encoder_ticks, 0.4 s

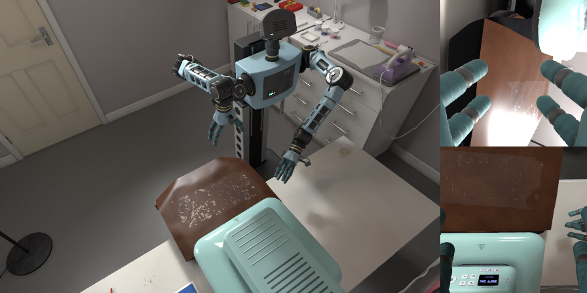R joints 29 134 -12 108 -47 99 95, 305 -434 1181, 0 0 -100, 0 100 0, 112, tips 19 -66 131, 19 66 131, -19 66 131, -19 -66 131. L joints 102 -11 -133 87 -22 -20 -39, 452 -246 894, 33 -82 -48, 17 -44 88, 44, tips 19 30 131, 19 -30 131, -19 -30 131, -19 30 131. Torso joints 675. Camera 995 -825 1991, -59 31 -74, 53 85 -7
2381,3567,1917,3274,1518,3171,3132,112,19,-66,131,19,66,131,-19,66,131,-19,-66,131,3210,1920,536,3032,1801,1819,1604,44,19,30,131,19,-30,131,-19,-30,131,-19,30,131,675

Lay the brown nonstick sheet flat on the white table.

2381,3567,1916,3276,1518,3171,3133,112,19,-66,131,19,66,131,-19,66,131,-19,-66,131,3015,1878,536,3056,1936,1471,1438,44,19,30,131,19,-30,131,-19,-30,131,-19,30,131,675
